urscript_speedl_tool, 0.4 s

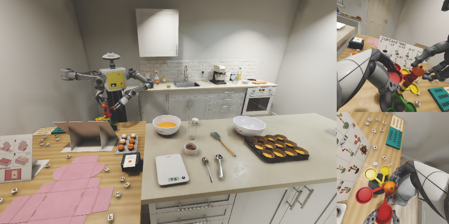R -638 494 1287, 43 89 -11, -86 45 24, 50, tips 13 18 134, 26 84 135, 7 84 135, -11 44 71. L -546 527 1298, -81 57 -13, -16 0 99, 48, tips 13 -17 134, 26 -79 135, 7 -83 135, -11 -47 60. Base. Camera 779, 0 41 91, 100 1 0

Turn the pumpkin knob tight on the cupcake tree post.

speedl(in_tool([-0.001, -0.001, -0.002, 0.00, 0.00, 0.00]), a=5) # right
rq_move(170) # right
set_thumb([0.004, 0.021, 0.000]) # right
set_index([0.000, -0.025, 0.000]) # right
set_middle([0.000, -0.026, 0.000]) # right
set_ring([0.000, 0.000, 0.000]) # right
speedl(in_tool([0.000, 0.000, 0.000, 0.00, 0.00, 0.00]), a=5) # left
rq_move(173) # left
set_thumb([0.000, 0.000, -0.002]) # left
set_index([0.000, 0.000, 0.000]) # left
set_middle([0.000, 0.000, 0.000]) # left
set_ring([0.000, 0.000, 0.000]) # left
set_base([0.000, 0.000, 0.000])
